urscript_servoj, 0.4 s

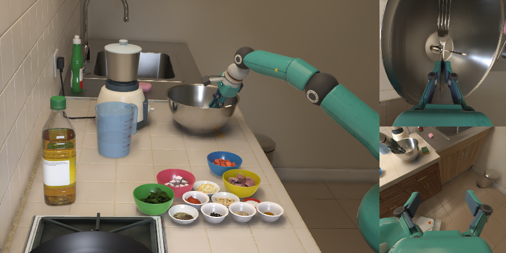R joints 45 -40 124 43 59 103, 318 -331 308, 83 19 -52, 21 -98 -3, 96. L joints -9 58 38 -19 56 -109, 760 135 100, 50 -11 -86, 74 -46 49, 8. Torso joints 508. Camera -176 1521 696, 55 -74 -38, -78 -62 8
servoj([0.7811, -0.7023, 2.1587, 0.7551, 1.0235, 1.7968]) # right
rq_move(0) # right
servoj([-0.1614, 1.0145, 0.6662, -0.3331, 0.9835, -1.8972]) # left
rq_move(234) # left
set_torso([0.508])

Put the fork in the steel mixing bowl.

servoj([-0.1550, 1.0056, 0.7290, -0.3492, 0.9363, -1.8819]) # left
rq_move(196) # left
